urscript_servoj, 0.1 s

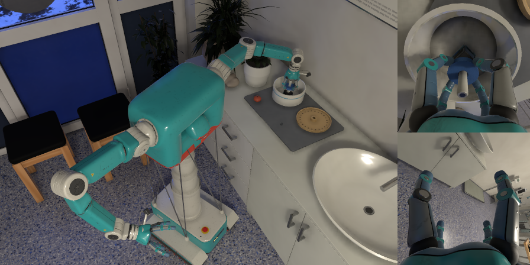R joints -11 107 -56 121 62 44 81, 284 -420 125, 73 57 -38, 65 -75 12, 126, tips 0 -73 123, 72 0 123, 0 72 123, -72 0 123. L joints -26 79 18 70 -95 81 -56, 198 761 96, -3 0 -100, 91 -42 -3, 50, tips 0 30 123, 32 0 123, 0 -33 123, -31 0 123. Torso joints 423. Base. Camera 827 -832 1442, -45 52 -73, 78 62 -3
servoj([-0.1926, 1.8737, -0.9826, 2.1114, 1.0756, 0.7730, 1.4164]) # right
rq_move(0) # right
set_thumb([0.000, -0.073, 0.123]) # right
set_index([0.072, 0.000, 0.123]) # right
set_middle([0.000, 0.072, 0.123]) # right
set_ring([-0.072, 0.000, 0.123]) # right
servoj([-0.4588, 1.3805, 0.3228, 1.2208, -1.6653, 1.4144, -0.9781]) # left
rq_move(154) # left
set_thumb([0.000, 0.030, 0.123]) # left
set_index([0.032, 0.000, 0.123]) # left
set_middle([0.000, -0.033, 0.123]) # left
set_ring([-0.031, 0.000, 0.123]) # left
set_torso([0.423])
set_base([0.000, 0.000, 0.0000])

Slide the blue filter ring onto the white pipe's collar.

servoj([-0.4475, 1.3707, 0.3054, 1.2153, -1.6727, 1.4022, -0.9795]) # left
rq_move(185) # left
set_thumb([0.000, 0.017, 0.118]) # left
set_index([0.012, 0.000, 0.116]) # left
set_middle([0.000, -0.013, 0.116]) # left
set_ring([-0.011, 0.000, 0.115]) # left
set_base([0.000, 0.000, 0.0004])
